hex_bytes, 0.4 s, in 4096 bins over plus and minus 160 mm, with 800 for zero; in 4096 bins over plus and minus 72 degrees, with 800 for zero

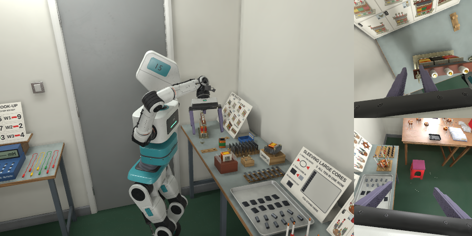R 125 594 1250, 6 77 -64, -100 0 -10, 128. L 198 899 2291, 0 100 0, -1 0 -100, 38. Base. Camera 1060, -2 38 92, 100 5 0

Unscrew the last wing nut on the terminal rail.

80080080080080080000077B6BE7FE800800800B41800800800
